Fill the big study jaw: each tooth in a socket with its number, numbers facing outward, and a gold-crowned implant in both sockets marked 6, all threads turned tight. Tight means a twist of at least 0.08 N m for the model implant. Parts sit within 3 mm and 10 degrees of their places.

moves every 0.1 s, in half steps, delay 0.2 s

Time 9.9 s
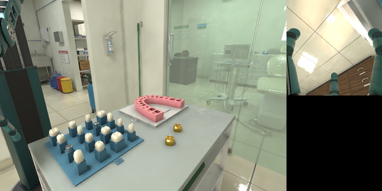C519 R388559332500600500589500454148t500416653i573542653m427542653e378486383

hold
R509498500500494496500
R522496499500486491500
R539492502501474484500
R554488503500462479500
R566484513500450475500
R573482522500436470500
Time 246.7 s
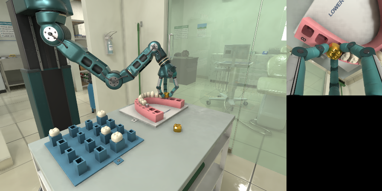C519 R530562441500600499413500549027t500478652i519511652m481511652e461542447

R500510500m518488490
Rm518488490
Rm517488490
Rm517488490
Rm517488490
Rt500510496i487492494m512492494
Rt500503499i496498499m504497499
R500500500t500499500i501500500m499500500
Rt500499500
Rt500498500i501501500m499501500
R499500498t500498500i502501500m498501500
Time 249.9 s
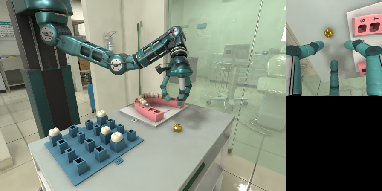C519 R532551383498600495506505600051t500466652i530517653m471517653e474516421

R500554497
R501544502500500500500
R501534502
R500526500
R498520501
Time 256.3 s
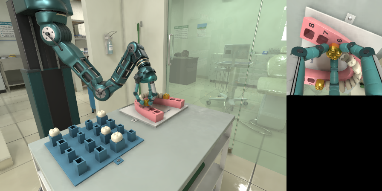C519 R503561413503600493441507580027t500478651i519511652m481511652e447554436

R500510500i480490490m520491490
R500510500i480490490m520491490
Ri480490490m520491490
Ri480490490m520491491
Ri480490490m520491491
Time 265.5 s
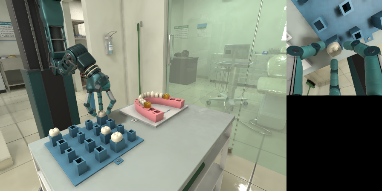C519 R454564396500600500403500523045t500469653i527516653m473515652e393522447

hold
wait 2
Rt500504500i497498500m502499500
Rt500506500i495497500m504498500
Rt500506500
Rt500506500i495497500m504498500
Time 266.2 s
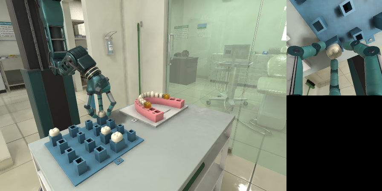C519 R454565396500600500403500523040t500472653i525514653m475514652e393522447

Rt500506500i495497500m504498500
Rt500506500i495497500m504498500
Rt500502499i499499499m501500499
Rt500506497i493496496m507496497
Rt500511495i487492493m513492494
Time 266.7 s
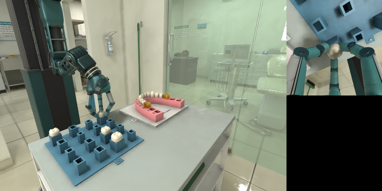C519 R454565396500600500403500523031t500478653i520512653m478513653e393522447

Rt500514493i483490491m517490491
R500498500i484491492m517490492
R500484500
R500468500t500513494
R500450500
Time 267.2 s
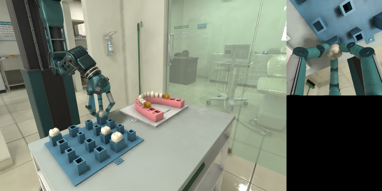C519 R454564396500600500403500523028t500479652i519511652m479512652e393522447

R503436500500498500500
R515422503500488500500
R535420506501474502500
R570444511501450502500
R599472516501428502500
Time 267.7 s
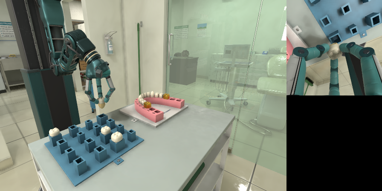C519 R457546396500600500401500513028t500479652i519511652m479512652e400522440

R613490518501418502500
R617498520502414499500
R616500521502414499500
R613500521502416499500
R604506520502422499500
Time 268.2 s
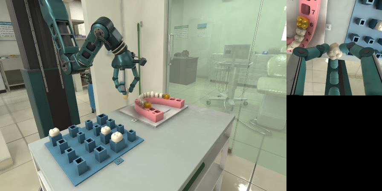C519 R487542401499600499418499443028t500479652i518511652m479512652e424515424

R595514517503430498500
R568528512503450498500
R542540508500468497500
R518540504
R503534500499496498500
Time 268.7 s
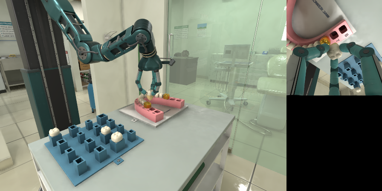C519 R508548405499600500461500408028t500479652i518511652m479512652e444504419

R497528500
R500520500
R500510500
R500504500
hold
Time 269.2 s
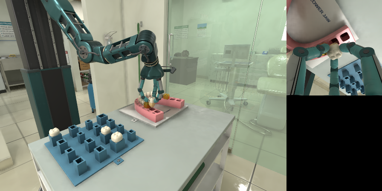C519 R509555406500600500462500407028t500479652i518511652m479512652e444504419

hold
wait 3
R502498499
Ri485492493m516489492
hold
hold
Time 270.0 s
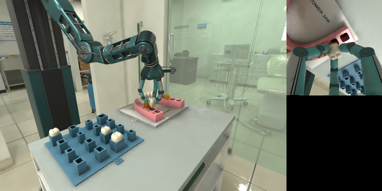C519 R509555405500600500462500407028t500479652i519511652m479512652e444504419

R500502503i485492493m516489492
R501506502501502502500i485492493m516489492
R501508502500502503500i485492493m516489492
R501508502i485492493m516489492
R500510500i485492493m516489492
R500512500i485492493m516489492
R499512498i485492493m516489492
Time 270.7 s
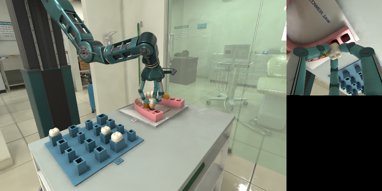C519 R509556406499600500462499408028t500479652i519511652m479512652e444504419

R498512501i485492493m516489492
R500512500i485493493m516489492
R500510500i485493493m516489492
R500510500i485493493m516489492
R500512500i485493493m516489492
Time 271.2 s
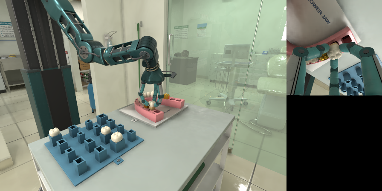C519 R509560406499600500461499408028t500479652i519511652m479512652e444504419

R500512500i485493493m516489492
R500510500i485493493m516489492
R500510500i485493493m516489492
R500506500i485493493m516489492
Ri485493493m516489492
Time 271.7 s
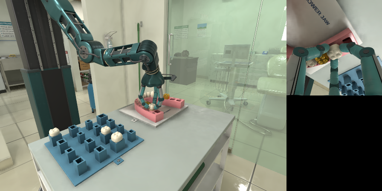C519 R509563406499600500461499408028t500479652i519511652m479512652e444504419

Ri485493493m516488491
Ri485493493m516488491
Rt500510496i488494495m513491494
Rt500504498i495498498m505496498
R500498500t500499500i501500500m499500500
Rt500499500
R500498500t500499500i501501500m499501500
R500498500t500498500i502501500m498501500
R500498500
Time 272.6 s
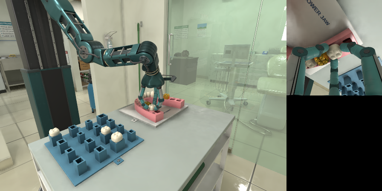C519 R509563406499600500461499408032t500477652i520512652m477513652e444504419

hold
Rt500498500i502501500
R500498500t500498500m501499500
R500488500t500498500
R500474500t500497500i502501500m499500500
R499456498t500497500i503502500m498501500
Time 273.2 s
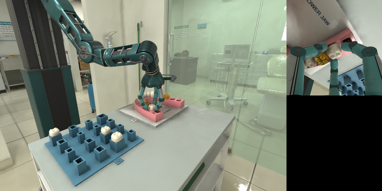C519 R509562406499600500461499408037t500474652i523513652m476514652e444504419

R495444497500502500500
R470444485500514500500
R442454472500526500500
R418472460500536500500
R405488453501544502500
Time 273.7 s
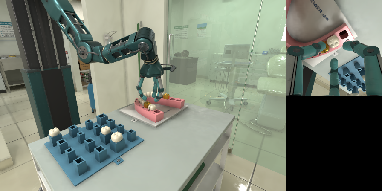C519 R505550403499600500455499411043t500470653i526515652m475515652e439507419

R399498449501548502500
R399502449500548500500
R400502451498546501500
R400502451500546503500
R399502449500546503500
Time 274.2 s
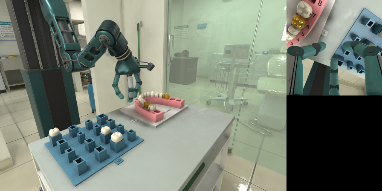C519 R479547390500600500423500437043t500470653i526515652m474515652e419516421

R399502449498546501500
R400500451500546500500
R400500451500546500500
R401502448500546503500
R401502448500546503500
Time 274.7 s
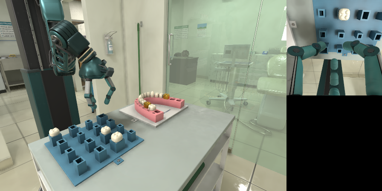C519 R449547376501600501402501480043t500470653i526515652m474515652e406520425

R405506450498546501500
R411514455498542501500
R432532465500532503500
R457548478500520503500
R481552489
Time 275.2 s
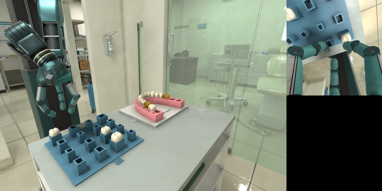C519 R426549364501600501401501517043t500470653i526515652m474515652e399520426

R495548497498502501500
R499540498
R500534500
R500526500
R501520502
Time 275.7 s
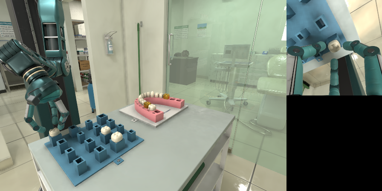C519 R422562362500600501403500523043t500470653i526515652m474515652e398521429

R501510502
R500504500
hold
hold
Rt500502500i498499500m502499500
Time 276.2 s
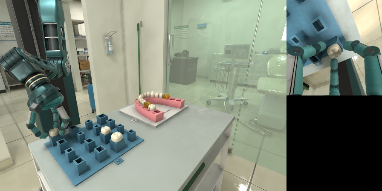C519 R422565362500600500403500523043t500471653i526515652m474515652e398521430

Rt500505500i496498500m504498500
Rt500505500i496498500m504498500
Rt500505500i496498500m504498500
Rt500505500i496498500m504498500
Rt500505500i496498500m504498500
Rt500503500i496498500m504497500
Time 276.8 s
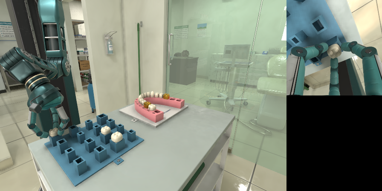C519 R422565362500600500403500523030t500477653i521512652m479512652e398521430

Rt500502499i498499499m502499499
Rt500507497i492495496m509495496
Rt500512494i486492492m515492492
R500498500t500514494i484491492m517490491
R500486500
R500468500
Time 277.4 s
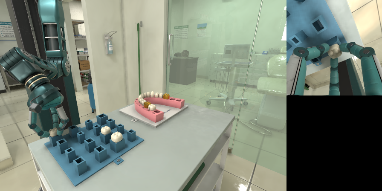C519 R422565362500600500403500523026t500480652i518511652m481511652e398521430

R500450500t500509497i490494496m512493495
R503436500t500509496
R519426508500492500500
R542424515500482500500i489494495m513492494
R572448527501468502500t500511495i487493494m514491493
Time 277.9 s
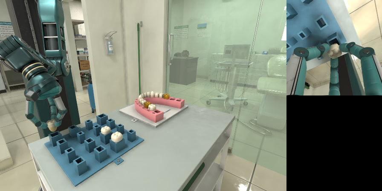C519 R424551363500600500402500520026t500480652i519511652m481511653e399520426

R598476537503456500500t500512495i486492493m516490492
R610494546502450499500t500513494i485491492m517490491
R611498545502450499500
R611500545502450499500
R613500543500450497500
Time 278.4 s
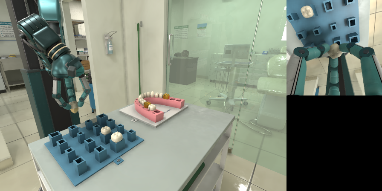C519 R446544372500600500401500486025t500480652i518511652m481511652e407519421

R613500543500450497500
R610500543502450499500
R610502543502450499500
R613502543500448497500
R613500543500448497500
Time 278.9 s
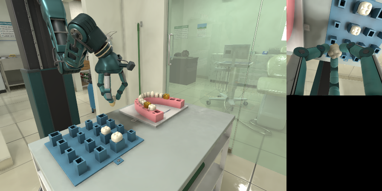C519 R479544385499600500421499439025t500480652i518511652m481511652e423513416

R611500545500450497500
R605504542500454497500
R592512537502458499500
R571526528500468500500
R546538517499480498500
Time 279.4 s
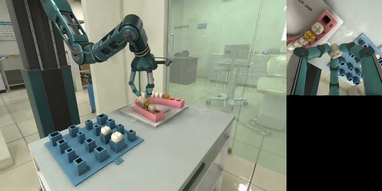C519 R505544395499600500452500412025t500480652i518511652m481511652e445501414

R521540507500490497500
R506536501
R499528498
R499520498
R500512500
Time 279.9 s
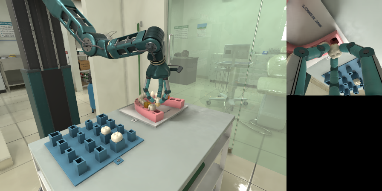C519 R514555399500600500465500406025t500480652i518511652m481511652e450497414

Ri486492493m516489491
Rm516489491
Rm516489491
R498500501m516489491
R498504501m516489491
R501506502501500502500m516489491
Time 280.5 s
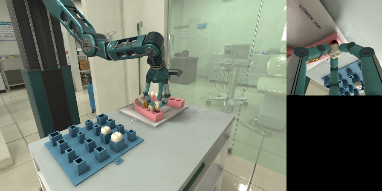C519 R514556399500600500465500406025t500480652i518511652m481511652e450497414

R501508502502500503500m516489491
R500510500m516489491
R500512500m516489491
R500510500m516489491
R500510500m516489491
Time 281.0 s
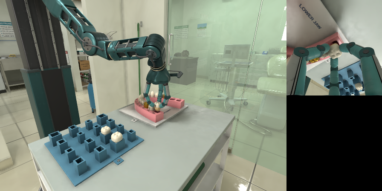C519 R514559399498600502465501406025t500480652i518511652m481511652e451496413

R498512501m516489491
R500512500m516489491
R500512500m516489491
R500510500m516489491
R500510500m516488490
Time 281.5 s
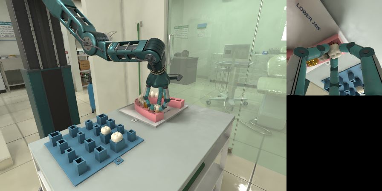C519 R514562399498600501465501406025t500480652i518511652m481511652e451496413

R500508500m516488490
Rm516489491
Rm516489491
R500500500m516489491
Rm516488491
Rt500507497i492496497m509493496
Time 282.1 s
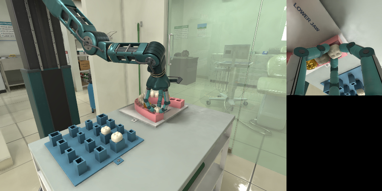C519 R514564399499600501465501406025t500480652i518511652m481511652e451496413

R500498500t500501500i499500500m501499500
Rt500499500i501500500m499500500
R500498500t500499500i501501500m499501500
R500498500t500498499i501501499m499501499
Rt500498499i502501499m498501499
Ri502501500
Rt500498500i501501500m499500500
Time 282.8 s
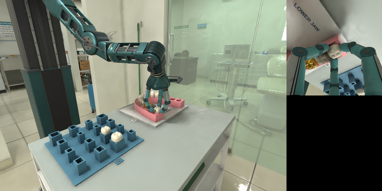C519 R514563399499600501465501406031t500477652i521512652m478512652e451496413

Ri501500501
R500494500
R500480500
R500464500t500494500i505503500m495503500
R499450498
R489444489498504501500
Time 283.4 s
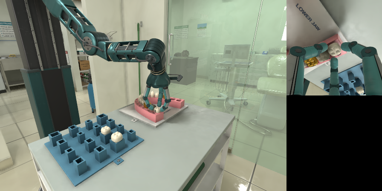C519 R514557399499600501465501406040t500471652i524514652m475514652e451496413

R470448465498510501500
R453460440500514500500
R439478423500518500500
R430494415500520500500
R432500414500520500500
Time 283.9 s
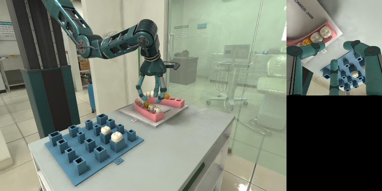C519 R503547385499600501454500411046t500469652i527516652m473516652e444499409

R432500414500520500500
R432500414498522501500
R432502416498522501500
R434508419497520500500
R446522431497516500500
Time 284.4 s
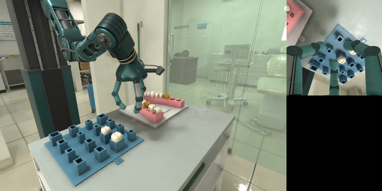C519 R486547364500600501439500421046t500469652i527516652m473516652e433501399

R463540453500510500500
R480550475500506500500
R494548492
R500542500
R500536500
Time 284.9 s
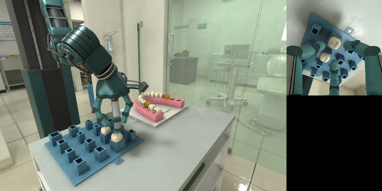C519 R477557353500600501432501427046t500469652i527516652m473516652e429500395

R500528500
R500522500
R502516499
hold
hold
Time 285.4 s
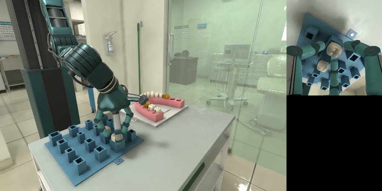C519 R477565353500600500432500427046t500469652i527516652m473516652e429499394

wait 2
Rt500504500i496498500m504498500
hold
Rt500504500i496498500
Rt500504500i496497500m504498500
Rt500504500i496498500
